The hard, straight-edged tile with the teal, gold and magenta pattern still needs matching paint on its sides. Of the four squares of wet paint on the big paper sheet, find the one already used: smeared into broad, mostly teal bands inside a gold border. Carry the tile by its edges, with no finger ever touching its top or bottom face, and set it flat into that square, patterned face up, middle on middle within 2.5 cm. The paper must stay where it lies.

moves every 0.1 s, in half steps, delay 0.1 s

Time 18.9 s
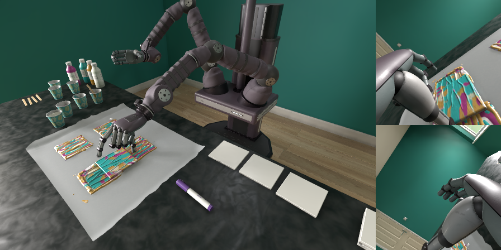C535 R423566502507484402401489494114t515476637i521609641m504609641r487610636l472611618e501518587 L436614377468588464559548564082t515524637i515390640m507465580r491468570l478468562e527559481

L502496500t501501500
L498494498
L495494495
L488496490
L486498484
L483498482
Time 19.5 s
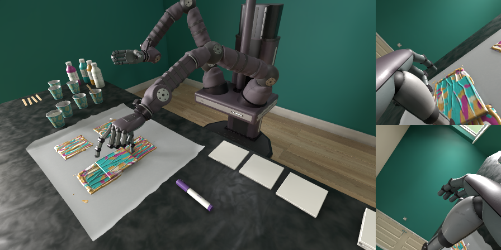C535 R423566502507484402401489494114t515476637i521609641m504609641r487610636l472611618e501518587 L434614375468587464559548564083t516525637i515390640m507465580r491468570l478468562e526561480

L485498482
hold
L497498494t499499500
hold
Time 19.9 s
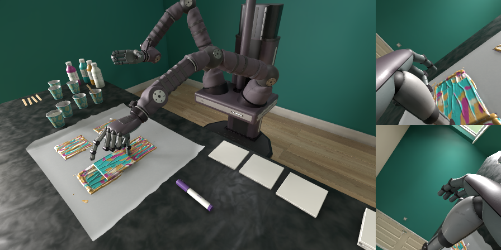C535 R423566502507484402401489494114t515476637i521609641m504609641r487610636l472611618e501517587 L432614373468588464559548564083t515525637i515390640m507465580r491468570l478468562e526564477

hold
L502498500
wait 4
Lt499500500
hold
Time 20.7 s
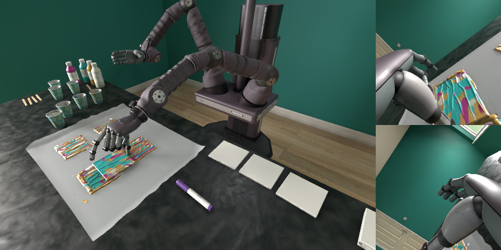C535 R423566502507484402401489494114t515476637i521609641m504609641r487610636l472611618e501517587 L432614373467587464559548564082t514525637i515390640m507465580r491468570l478468562e526564477

Lt501500500
hold
hold
Lt499500500
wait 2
L497498494t500500501
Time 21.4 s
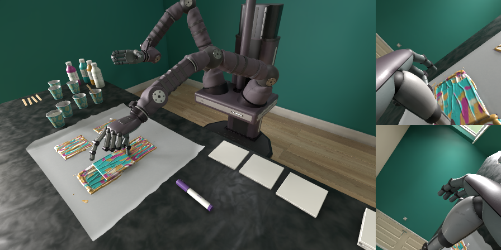C535 R423566502507484402401489494114t515476637i521609641m504609641r487610636l472611618e501517587 L432614373467587464559548564082t514525637i515390640m507465580r491468570l478468562e526564477

L490498489t501500500
L483498480t499499500
L478498477t501499501
L478498471t501499501
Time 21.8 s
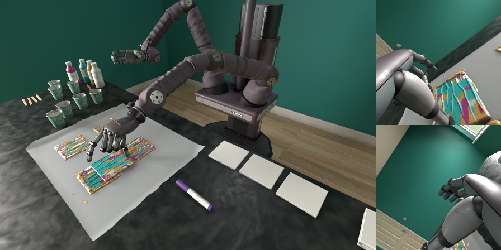C535 R423566502507484402401489494114t515476637i521609641m504609641r487610636l472611618e501517587 L429614370468588464559548564083t514525637i515390640m507465580r491468570l478468562e526568473

L476498471t501499501
L476498473t501499500
L480498477
L485496482
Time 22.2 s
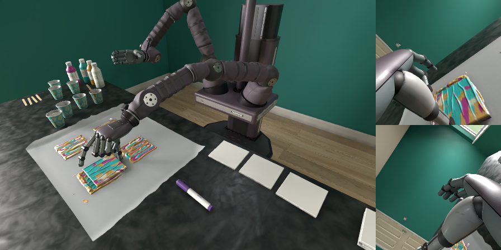C535 R423566502507484402401489494114t515476637i521609641m504609641r487610636l472611618e501517587 L425614366468588464559548564083t516525637i515390640m507465580r491468570l478468562e526578465

L490498485
hold
Lt499499500
hold
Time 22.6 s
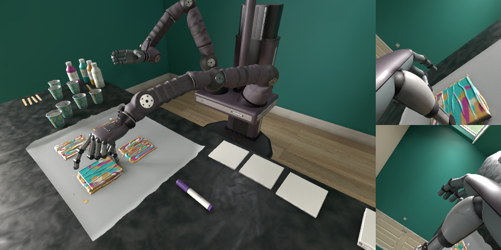C535 R423566502507484402401489494114t515476637i521609641m504609641r487610636l472611618e501517587 L423614364468588464559548565082t516524637i515390640m507465580r491468570l478468562e527585460

hold
Lt499500500
hold
hold
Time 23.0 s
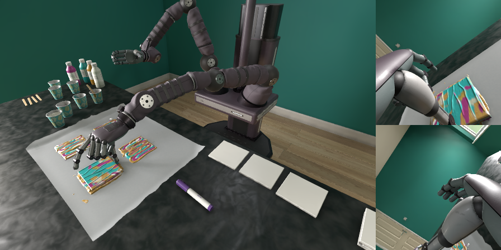C535 R423566502507484402401489494114t515476637i521609641m504609641r487610636l472611618e501517587 L423614364467587464559548564082t515524637i515390640m507465580r491468570l478468562e527585460

Lt500500501
hold
hold
hold
L507496503
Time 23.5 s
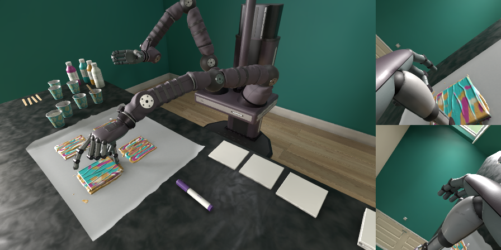C535 R423566502507484402401489494114t515476637i521609641m504609641r487610636l472611618e501517587 L423614364467587464559548564082t515524637i515390640m507465580r491468570l478468562e527585460

L511494506
L518484512
L522476513502500500500
L529462516
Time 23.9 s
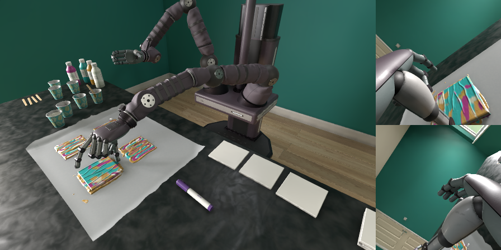C535 R423566502507484402401489494114t515476637i521609641m504609641r487610636l472611618e501517587 L425612365467587464559548564082t515524637i515390640m507465580r491468570l478468562e526578464

L537452517504500497500
L547442519
L555436518503500495500
L555438518503500495500
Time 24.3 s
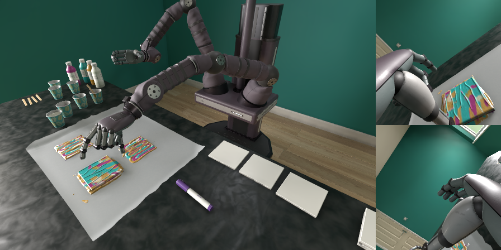C535 R423566502507484402401489494114t515476637i521609641m504609641r487610636l472611618e501518587 L432604368468588465560547565082t515524637i515390640m507465580r491468570l478468562e529563469

L551446515505500495500
L540456510
L531468508
L521478505
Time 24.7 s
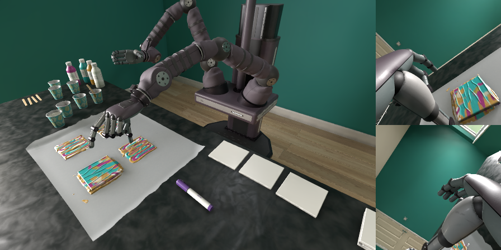C535 R423566502507484402401489494114t515476637i521609641m504609641r487610636l472611618e501518587 L439596370470590467561544566082t515524637i515390640m507465580r491468570l478468562e534553472

hold
L506494499
hold
hold
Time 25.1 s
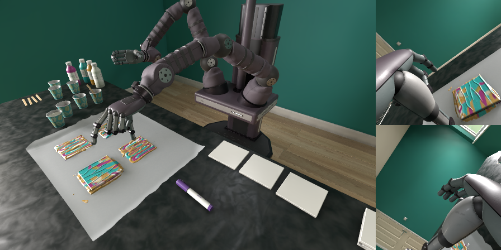C535 R423566502507484402401489494114t515476637i521609641m504609641r487610636l472611618e501518587 L440595370470590468561544566082t515524637i515390640m507465580r491468570l478468562e535551473

hold
hold
hold
hold
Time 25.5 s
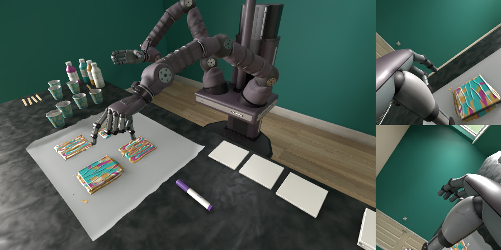C535 R423566502507484402401489494114t515476637i521609641m504609641r487610636l472611618e501518587 L440595370470590468561544566082t515524637i515390640m507465580r491468570l478468562e535551473

hold
hold
hold
hold
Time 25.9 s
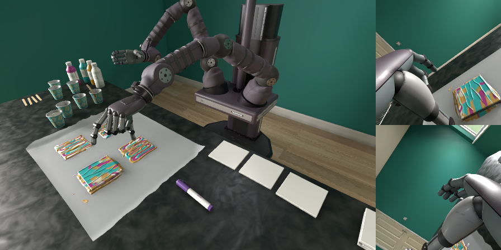C535 R423566502507484402401489494114t515476637i521609641m504609641r487610636l472611618e501518587 L440595370470590468561544566082t515524637i515390640m507465580r491468570l478468562e535551473

done
